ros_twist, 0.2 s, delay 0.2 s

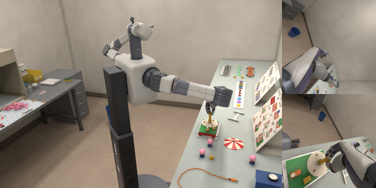R 503 -171 129, 0 0 -100, 15 99 0, 13, tips 9 33 123, 24 61 125, 5 61 125, -10 43 56, -22 42 51. L 376 445 661, 99 10 3, 8 -93 36, 96, tips 15 12 123, 21 -106 124, 4 -106 125, -13 -107 122, -28 -104 102. Base. Camera -532 -1302 990, 37 83 -42, 89 -44 -8

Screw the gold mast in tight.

right_twist: {linear: {x: 0.000, y: 0.000, z: 0.000}, angular: {x: 0.00, y: -0.02, z: -0.06}}
right_gripper: {position: 0.000}
right_thumb: {thumb_x: -0.072, thumb_y: -0.099, thumb_z: 0.035}
right_index: {index_x: 0.008, index_y: 0.045, index_z: 0.016}
right_middle: {middle_x: -0.003, middle_y: 0.052, middle_z: 0.021}
right_ring: {ring_x: 0.000, ring_y: 0.000, ring_z: 0.000}
right_little: {little_x: 0.000, little_y: 0.000, little_z: 0.000}
left_twist: {linear: {x: 0.000, y: 0.000, z: 0.000}, angular: {x: 0.00, y: 0.00, z: 0.00}}
left_gripper: {position: 0.096}
left_thumb: {thumb_x: 0.000, thumb_y: 0.000, thumb_z: 0.000}
left_index: {index_x: 0.000, index_y: 0.000, index_z: 0.000}
left_middle: {middle_x: 0.000, middle_y: 0.000, middle_z: 0.000}
left_ring: {ring_x: 0.000, ring_y: 0.000, ring_z: 0.000}
left_little: {little_x: 0.000, little_y: 0.000, little_z: 0.000}
cmd_vel: {linear: {x: 0.000, y: 0.000}, angular: {z: 0.00}}
